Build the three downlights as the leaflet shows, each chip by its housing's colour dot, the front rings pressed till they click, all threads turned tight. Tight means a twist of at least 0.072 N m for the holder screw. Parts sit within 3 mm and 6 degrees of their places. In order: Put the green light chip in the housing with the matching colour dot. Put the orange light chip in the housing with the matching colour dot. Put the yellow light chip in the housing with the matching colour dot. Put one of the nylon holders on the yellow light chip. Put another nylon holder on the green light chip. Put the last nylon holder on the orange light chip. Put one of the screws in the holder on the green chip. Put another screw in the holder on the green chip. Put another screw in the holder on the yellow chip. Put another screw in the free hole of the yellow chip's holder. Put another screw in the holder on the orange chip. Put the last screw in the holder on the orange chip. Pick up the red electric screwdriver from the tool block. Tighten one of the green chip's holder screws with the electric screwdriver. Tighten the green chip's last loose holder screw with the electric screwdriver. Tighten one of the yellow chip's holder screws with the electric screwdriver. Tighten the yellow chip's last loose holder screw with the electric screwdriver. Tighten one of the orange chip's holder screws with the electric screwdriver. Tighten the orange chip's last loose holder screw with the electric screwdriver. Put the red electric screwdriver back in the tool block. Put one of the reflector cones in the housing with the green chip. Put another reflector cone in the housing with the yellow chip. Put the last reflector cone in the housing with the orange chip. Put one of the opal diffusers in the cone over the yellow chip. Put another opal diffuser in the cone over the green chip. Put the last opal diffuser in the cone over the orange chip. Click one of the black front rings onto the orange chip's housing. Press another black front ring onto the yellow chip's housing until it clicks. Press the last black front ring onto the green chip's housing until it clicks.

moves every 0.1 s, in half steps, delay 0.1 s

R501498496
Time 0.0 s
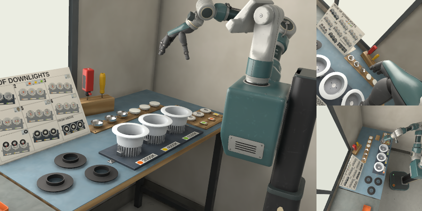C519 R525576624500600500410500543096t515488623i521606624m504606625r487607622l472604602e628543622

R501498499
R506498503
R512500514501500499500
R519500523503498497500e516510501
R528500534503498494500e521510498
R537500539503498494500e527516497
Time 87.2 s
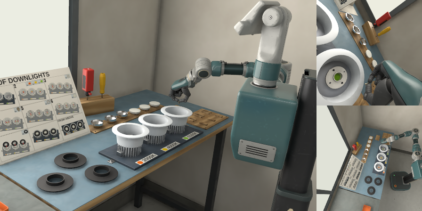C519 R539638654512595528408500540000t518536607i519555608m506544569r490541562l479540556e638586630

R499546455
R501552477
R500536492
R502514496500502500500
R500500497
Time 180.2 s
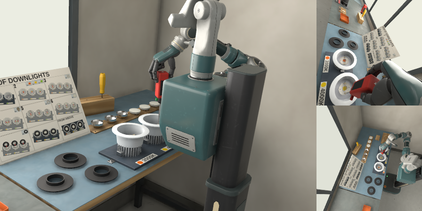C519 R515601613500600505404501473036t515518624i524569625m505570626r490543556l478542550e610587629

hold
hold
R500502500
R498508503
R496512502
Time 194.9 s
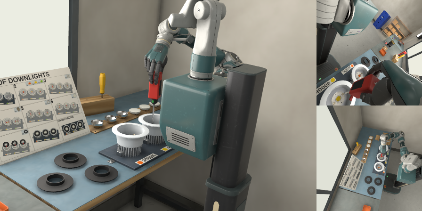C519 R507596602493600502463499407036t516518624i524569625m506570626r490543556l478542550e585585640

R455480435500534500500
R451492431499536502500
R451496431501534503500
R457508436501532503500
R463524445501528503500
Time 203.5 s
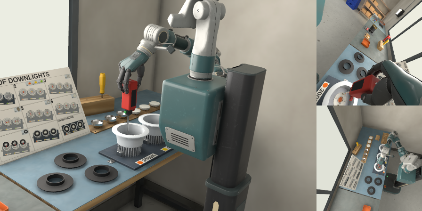C519 R485601572492600504430497429036t513518624i524568625m506570626r490543556l478542550e562577641

R495510501
R495512501
R497508498502500501500
R500508496
R501508494
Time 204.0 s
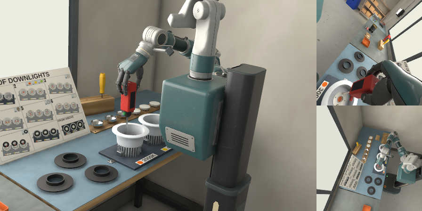C519 R484603572492600504430497429036t513518624i524568625m506570626r490543556l478542550e561578642

R502508497
R499512497
hold
hold
Ri499486496m500483493
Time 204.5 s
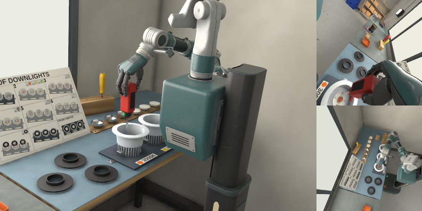C519 R484604572491599505430497429036t512518624i524567625m506570626r490543556l478542550e561579642

hold
hold
hold
R502510497
hold
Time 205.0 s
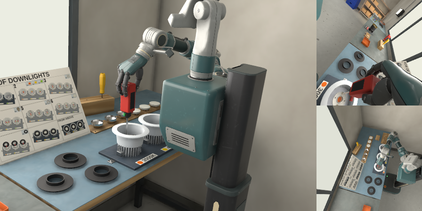C519 R484604572491599505430497429036t511518624i525567625m507570626r490543556l478542550e561579642

Rt505532491
hold
R501510498
Rt506532491
hold
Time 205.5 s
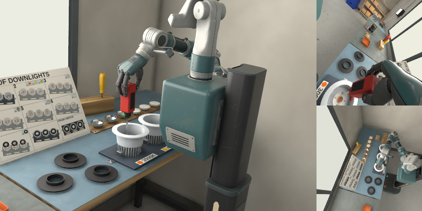C519 R484604572491599505430497429036t511518624i525567625m507570626r490543556l478542550e561579642

R502510497
hold
R502510497
hold
Rt506533490i497486496
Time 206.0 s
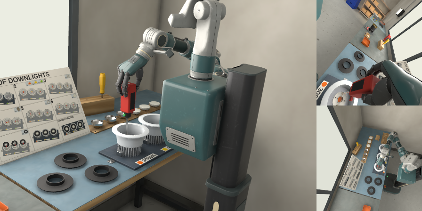C519 R484604572491599505430497429036t512518624i525567625m507570626r490543556l478542550e561579642

hold
R502510497
hold
R501510498
R501510498
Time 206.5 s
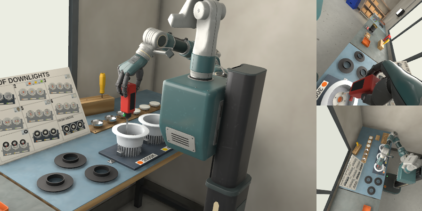C519 R484605572491599505430497429036t513518624i523568625m506570626r490543556l478542550e561579642

hold
hold
R502510497
hold
hold
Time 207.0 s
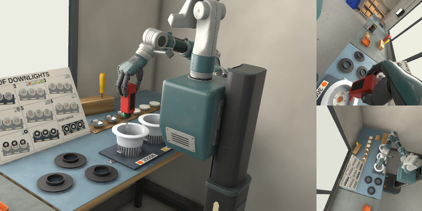C519 R484605572491599505430497429036t513518624i523568625m506570626r490543556l478542550e561579642

R501510498
hold
hold
hold
hold
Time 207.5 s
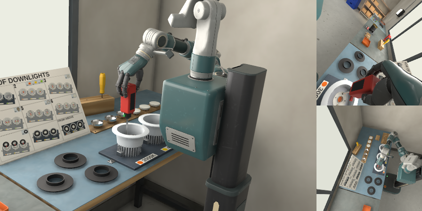C519 R484605572491599505430497428036t512518624i523567625m507570626r490543556l478542550e561579642

hold
Rt511533491i499488496
hold
Rt519535491i499493498
hold
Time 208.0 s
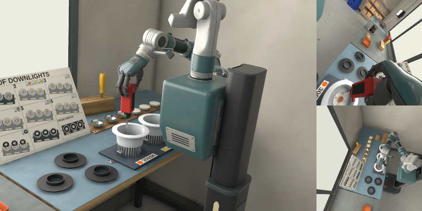C519 R484605572491599504431497428035t503516623i524563624m508570625r490543556l478542550e562580642

Rt522536491m497483494
R501506498501500498500
R501504498501492498500t524536490i498493498
R501502498501482498500
R502500497501472498500
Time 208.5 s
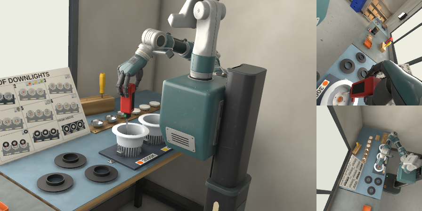C519 R484605572491600504436497424036t506516623i524564624m507570625r490543556l478542550e561580642

R502498497501468498500t522536489i498491497e488506500
R503498495500466500500
R503496495500468500500t517535490i498488497
R503496495500468500500
R502496497500470500500t510534490i498485496m499484494
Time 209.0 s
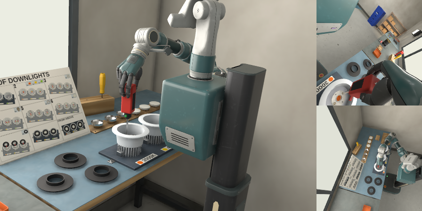C519 R485605572491600501465498407036t519518624i524569625m506569626r490543556l478542550e556583642

R502494497500472500500
R502492497500476500500t504532491i498483495
R502490497500482500500t501532491
R500490496500490500500t498532491
R502492497t496532491m500487495
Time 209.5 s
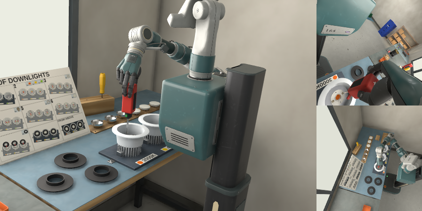C519 R485604572491600499483498401035t525518624i523569626m505567625r490543556l478542550e551584641

hold
Rt495532491
R499498497
R499494497t495532490
R500474496e503482499
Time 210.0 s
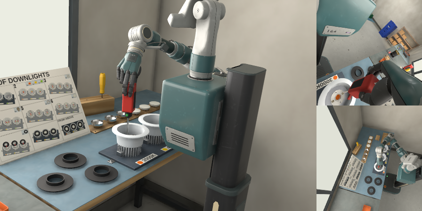C519 R485604572491600499483498401036t520518625i523569626m505568626r490543556l478542550e551584641

R498452499500502500500
R491442515500512500500
R479450534500524500500t498532490i499484495m501484493
R472470551500534500500
R468490558502538501500
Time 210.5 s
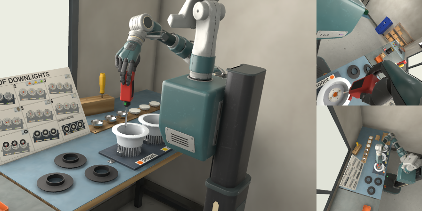C519 R481593578491600500470497405036t515518624i524568625m506570626r490543556l478542550e552579641

R465500558502540501500
R465502558502540501500
R464500560502542501500e522496502
R465502558502542501500e522494502
R465500558502540501500e516492500
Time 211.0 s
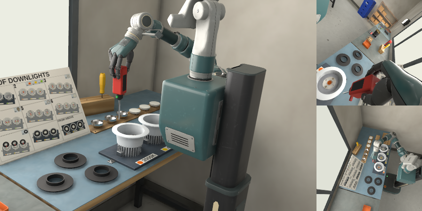C519 R473593593491600503441498419036t513518624i524568625m507571626r490543556l478542550e557579641

R465500558502540501500
R464500560502540501500
R465502558502540501500
R467502559502540501500
R465500558502540501500
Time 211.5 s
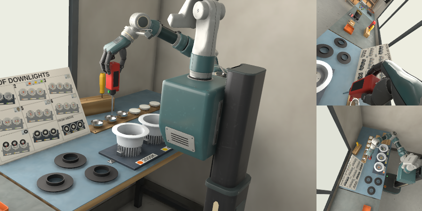C519 R464594609493600507417498444036t513518624i524568625m507571626r490543556l478542550e559578641

R465500558502540501500
R465500558502540501500e492488498
R464500560502540501500
R464500560502540501500
R465500558502542501500
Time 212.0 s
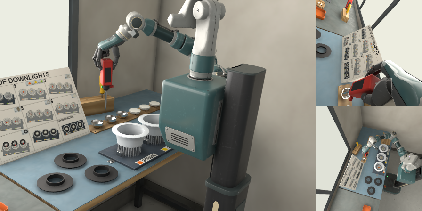C519 R455595625495599509403498477036t513518624i524568625m507571626r490543556l478542550e557576641

R465500558502542501500
R467500559502540501500
R465500558502540501500
R464500560503540499500
R464500560503540499500e464488490
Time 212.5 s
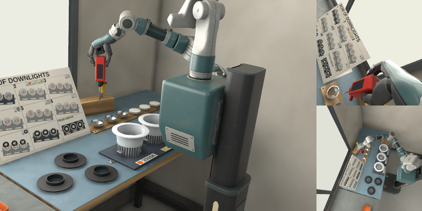C519 R446596641499599511401497512036t513518624i524568625m507571626r490543556l478542550e550574640

R464500560502540501500e461486488
R465500558502540501500e457488486
R465500558502540501500t503532491i498486496m499482493e454490484
R465500558502540501500
R464500560503540499500
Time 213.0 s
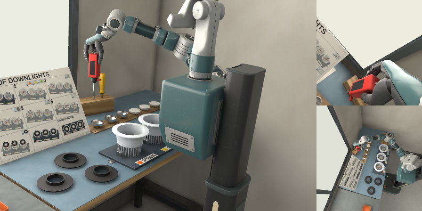C519 R436597659503599511413497549036t513518624i524568625m507570626r490543556l478542550e537570636

R464500560503540499500
R464500560502542501500
R466504556502540501500
R474516543502530501500
R483526527503520499500
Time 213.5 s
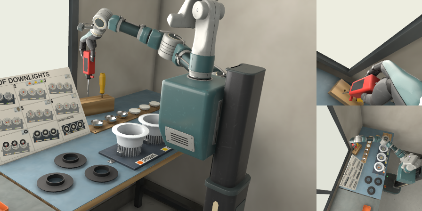C519 R428598673506599510432497574036t513518624i524568625m507570626r490543556l478542550e523569629

R494522513503510499500
hold
R502496497
hold
hold
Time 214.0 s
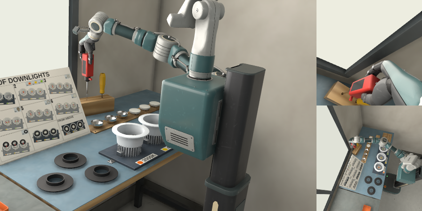C519 R427602676507599510437496578036t513518624i524568625m507570626r490543556l478542550e517571626

R500500496502502501500
R502504497503504499500
R503508495503504499500
R501510494503504499500
R501514494
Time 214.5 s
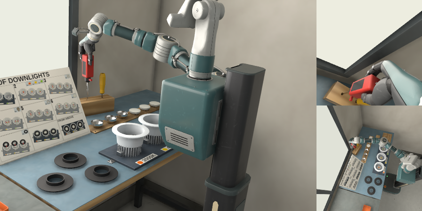C519 R427604676507599512439495579036t513518624i524568625m507570626r490543556l478542550e518572627

R502520497
R502530497
R502542497e504518505
R500548496e504520505
R502548497e504522505
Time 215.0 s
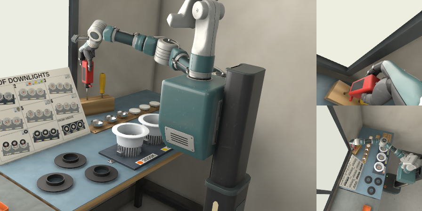C519 R427612676507599512439495579036t513518624i524568625m507570626r490543556l478542550e519575628

R502540497
R502530497t503525494i499489497m499486494
R500514496t501509499i500496499m500495498
Rt500499500i500501500m500501500
Rt499499500i500502500
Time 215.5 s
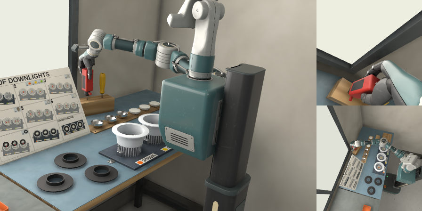C519 R427620676507599512439495579038t514516625i524569625m507571626r490543556l478542550e520579629

Rt500499500i500502500m500502500
Rt500499500i500502500m500502500
Rt500496499i500506500m500506499r500499501l500499501
Rt501492499i500511500m500510499r500499502l501497503
Rt501493500i500512500m500511499r500498506l500499504
Rt501497500m500507500r500499504l500499503
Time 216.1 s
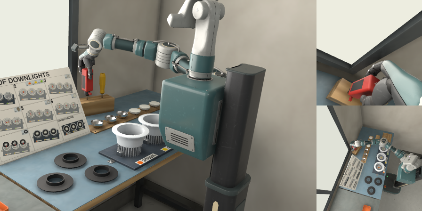C519 R427620676507599512439495579050t514512624i524576625m507578626r490542557l478541551e520579629

Rr500499507l500500506
Rr500499505
hold
hold
Rr500500501l501500501
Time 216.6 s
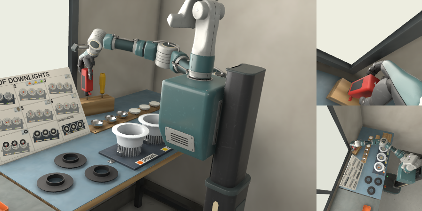C519 R427620676507599512439495579061t514509624i524584625m507585625r490540566l479539559e520579629

hold
R502498497
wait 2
R502466497
R500432496
R500400496
R501390494
R502382497
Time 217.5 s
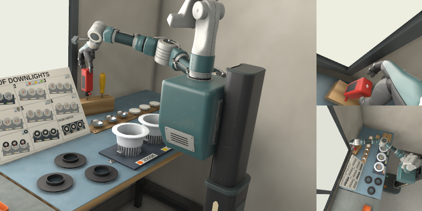C519 R427609676507599512439495579061t515509624i524584625m507585625r490540566l479539560e518574628

R500384496
R500400496
R500416496
R501428498
R502442497
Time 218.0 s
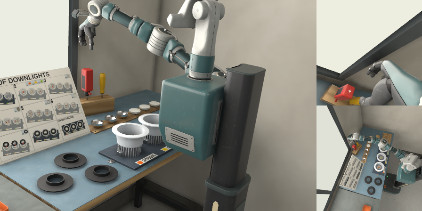C519 R427583676507599512439495579061t514509624i524584625m507585625r490540566l479539560e510562617

R502468492
R506490494
hold
hold
hold
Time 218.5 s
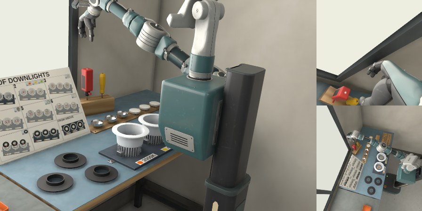C519 R427575676507599512439495579061t514509624i524584625m507585625r490540566l479539560e502558605

R502500492
Re506506506
hold
hold
R510510495500498500500
